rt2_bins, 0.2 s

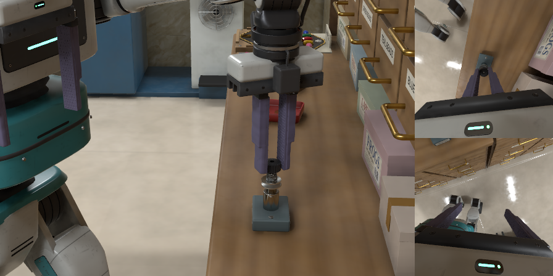R 309 -208 1063, 0 0 -100, 0 -100 0, 128. L 548 16 957, 0 0 -100, 64 77 0, 25. Camera 923 -834 1400, -45 80 -40, 87 49 -1

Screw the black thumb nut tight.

0 128 128 128 128 128 128 0 128 128 128 128 128 128 185
